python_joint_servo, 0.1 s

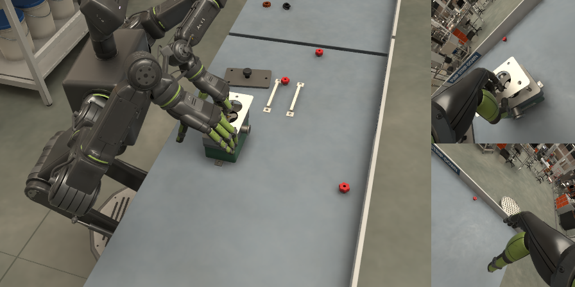R joints 138 69 -84 102 -83 105 -146, 378 -356 355, 0 0 -100, 100 0 0, 96, tips 15 -12 123, 21 106 124, 4 106 125, -13 107 122, -28 104 102. L joints 120 14 -95 128 79 -85 105, 335 -30 134, 0 4 -100, -98 18 0, 7, tips 18 -30 107, 18 -62 109, 6 -44 66, -10 -40 60, -20 -37 57. Torso joints 284. Base. Camera 565 -1064 1092, -16 68 -72, 98 16 -7
right.servo_j([2.409, 1.209, -1.461, 1.777, -1.441, 1.841, -2.553])
right.gripper.move(0.096)
right.move_thumb(0.015, -0.012, 0.123)
right.move_index(0.021, 0.106, 0.124)
right.move_middle(0.004, 0.106, 0.125)
right.move_ring(-0.013, 0.107, 0.122)
right.move_little(-0.028, 0.104, 0.102)
left.servo_j([2.099, 0.236, -1.650, 2.227, 1.386, -1.480, 1.832])
left.gripper.move(0.007)
left.move_thumb(0.018, -0.030, 0.107)
left.move_index(0.018, -0.062, 0.109)
left.move_middle(0.006, -0.044, 0.066)
left.move_ring(-0.010, -0.040, 0.060)
left.move_little(-0.020, -0.037, 0.057)
torso.move(0.284)
base.move(0.000, 0.000, 0.000)

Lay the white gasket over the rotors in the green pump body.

right.servo_j([2.409, 1.208, -1.461, 1.777, -1.441, 1.841, -2.552])
left.servo_j([2.114, 0.201, -1.657, 2.248, 1.396, -1.479, 1.884])
left.gripper.move(0.000)
left.move_thumb(0.019, -0.039, 0.103)
left.move_index(0.020, -0.051, 0.103)
left.move_middle(0.006, -0.043, 0.067)
left.move_little(-0.019, -0.037, 0.057)
